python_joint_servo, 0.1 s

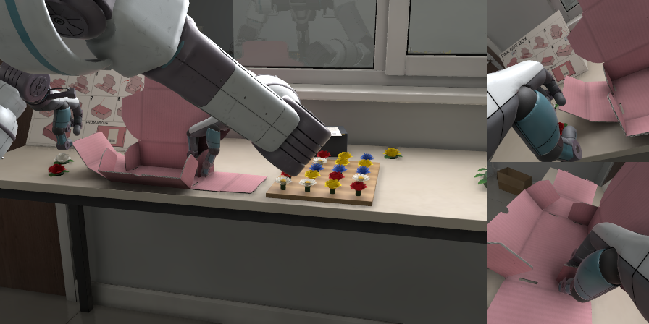R joints 77 27 -47 71 86 -79 -48, 775 -86 773, -20 6 -98, 20 98 2, 0, tips 24 48 153, 29 66 155, 6 65 152. L joints 34 19 -12 132 -5 -87 31, 640 214 868, 26 4 -96, -94 -22 -26, 26, tips 24 -26 133, 25 -90 135, 8 -54 93. Torso joints 432. Base. Camera -550 -611 1199, 92 28 -28, 29 -96 -2
right.servo_j([1.336, 0.471, -0.824, 1.248, 1.498, -1.371, -0.837])
right.gripper.move(0.000)
right.move_thumb(0.024, 0.048, 0.153)
right.move_index(0.029, 0.066, 0.155)
right.move_middle(0.006, 0.065, 0.152)
left.servo_j([0.586, 0.327, -0.216, 2.307, -0.087, -1.524, 0.538])
left.gripper.move(0.026)
left.move_thumb(0.024, -0.026, 0.133)
left.move_index(0.025, -0.090, 0.135)
left.move_middle(0.008, -0.054, 0.093)
torso.move(0.432)
base.move(0.000, 0.000, 0.000)

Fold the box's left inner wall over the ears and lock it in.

right.servo_j([1.337, 0.452, -0.837, 1.190, 1.501, -1.386, -0.856])
right.move_thumb(0.023, 0.071, 0.145)
right.move_index(0.029, 0.050, 0.149)
right.move_middle(0.006, 0.061, 0.151)
left.servo_j([0.642, 0.330, -0.154, 2.259, -0.048, -1.620, 0.529])
left.move_thumb(0.025, -0.027, 0.133)
left.move_index(0.025, -0.091, 0.135)
torso.move(0.431)
